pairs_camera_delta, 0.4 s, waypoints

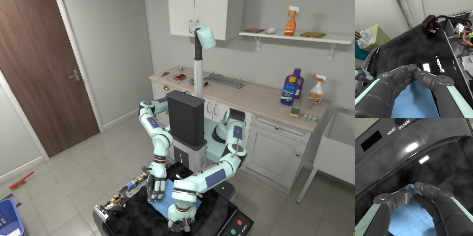R 12 475 878, -5 77 63, -99 6 -16, 0, tips 0 -9 178, 15 9 179, -15 8 179. L -124 389 970, -19 98 0, -63 -12 77, 0, tips 0 7 177, 15 -1 176, -15 -11 180. Camera 1869, -6 -84 -54

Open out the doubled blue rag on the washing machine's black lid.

R: position x=-1 y=+2 z=-1 rotation rx=-0.6 ry=-0.1 rz=+0.0 thumb thumb_x=+0 thumb_y=+27 thumb_z=-14 index index_x=+0 index_y=-19 index_z=-9 middle middle_x=+0 middle_y=-20 middle_z=-9 | L: position x=-3 y=+2 z=+0 rotation rx=-0.4 ry=-0.2 rz=+0.1 thumb thumb_x=+0 thumb_y=-25 thumb_z=-14 index index_x=+0 index_y=+15 index_z=-8 middle middle_x=+0 middle_y=+24 middle_z=-11
